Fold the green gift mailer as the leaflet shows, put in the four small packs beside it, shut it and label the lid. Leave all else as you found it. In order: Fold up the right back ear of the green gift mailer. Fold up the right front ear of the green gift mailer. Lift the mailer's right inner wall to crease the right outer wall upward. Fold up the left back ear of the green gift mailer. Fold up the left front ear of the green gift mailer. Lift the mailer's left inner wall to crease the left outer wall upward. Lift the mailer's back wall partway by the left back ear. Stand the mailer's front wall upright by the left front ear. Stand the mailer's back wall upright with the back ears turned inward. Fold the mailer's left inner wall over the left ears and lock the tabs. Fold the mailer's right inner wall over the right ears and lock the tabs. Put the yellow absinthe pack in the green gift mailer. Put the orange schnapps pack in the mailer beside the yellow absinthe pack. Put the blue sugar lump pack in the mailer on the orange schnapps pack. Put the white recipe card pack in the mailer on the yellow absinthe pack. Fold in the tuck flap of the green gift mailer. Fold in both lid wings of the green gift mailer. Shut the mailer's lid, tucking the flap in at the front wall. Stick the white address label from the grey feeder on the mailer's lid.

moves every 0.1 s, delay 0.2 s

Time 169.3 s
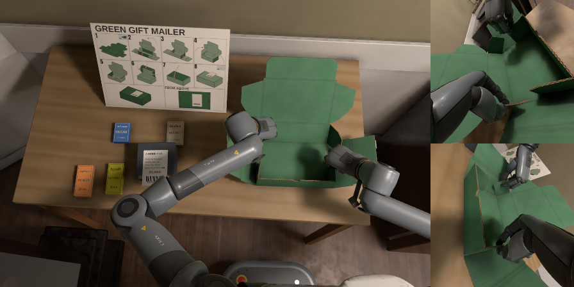C569 R587789341515598516430499571000t516542622i524553623m506545564r486543556e667733260 L527785363481596520406488468000t516465622i523453624m506456565r487459557e447730291

L500513485510501500500
L500513488508501500500
L500513491505500500500
Rt508515494 L500511493502500500500
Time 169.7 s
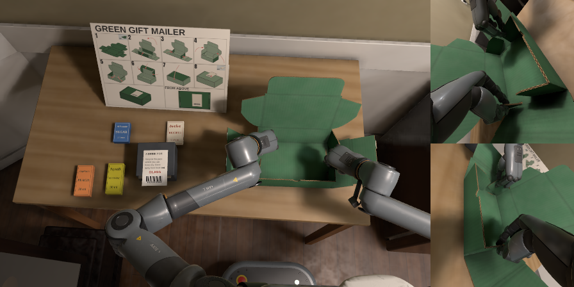C569 R587789341515598516430499571000t516542622i524553623m506545564r486543556e667733260 L528788357481592535406493467000t516466622i523454623m506455564r486458557e442735283

L500510495
L500508498
hold
hold
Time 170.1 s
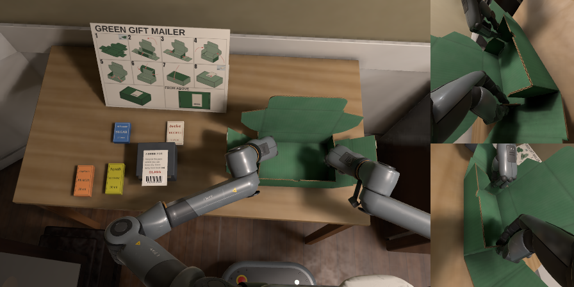C569 R587789341515598516430499571000t516542622i524553623m506545564r486543556e667733260 L528791355482590539406495467000t515466622i523454623m506455563r486458556e441737279

L499504498499499500500
L499503497499498500500
L498505496
L498506496
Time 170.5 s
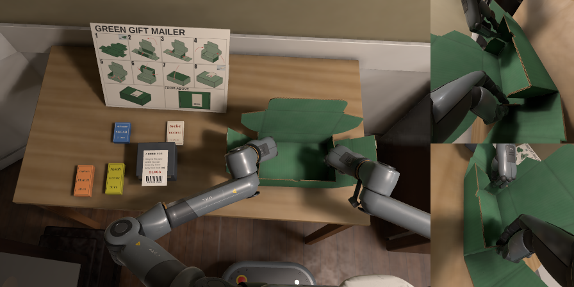C569 R587789341515598516430499571000t516542622i524553623m506545564r486543556e667733260 L528791354482591538406495466000t515466622i523454623m506455563r486458556e441738278

hold
hold
hold
R500504501493500500500 L499505498
